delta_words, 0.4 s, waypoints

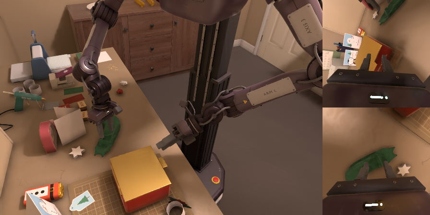R -208 685 673, 1 100 -8, -54 -6 -84, 44. L 18 638 560, -80 55 -24, 37 77 52, 32. Base. Camera 747, 1 64 77, 100 -2 0

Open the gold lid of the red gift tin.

R right 9 down 6 near 35 tipaway 4 ccw 20 tipleft 1 open 1 L right 42 down 8 near 37 tipnear 22 cw 3 tipleft 1 B500500500
